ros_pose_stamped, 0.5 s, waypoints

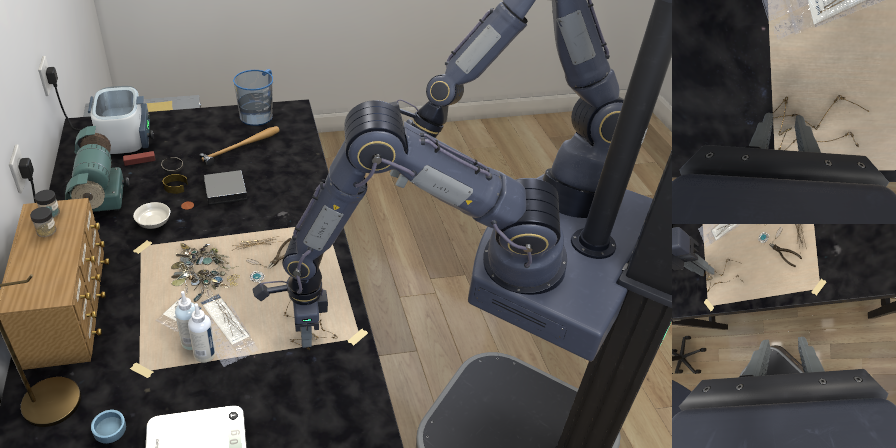R 414 48 968, 20 41 -89, 72 -68 -15, 40. L 392 434 800, 0 0 -100, 67 -74 0, 32. Camera -216 1198 1936, 44 -62 -65, -81 -58 1
right_pose: {position: {x: 0.4137, y: 0.0477, z: 0.9679}, orientation: {x: -0.900, y: -0.369, z: -0.177, w: 0.154}}
right_gripper: {position: 0.0400}
left_pose: {position: {x: 0.3920, y: 0.4336, z: 0.8005}, orientation: {x: 0.933, y: 0.359, z: 0.000, w: 0.002}}
left_gripper: {position: 0.0320}

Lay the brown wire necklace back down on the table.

right_pose: {position: {x: 0.4137, y: 0.0479, z: 0.9679}, orientation: {x: -0.899, y: -0.369, z: -0.177, w: 0.154}}
left_pose: {position: {x: 0.3920, y: 0.4331, z: 0.8740}, orientation: {x: 0.933, y: 0.359, z: 0.000, w: 0.002}}
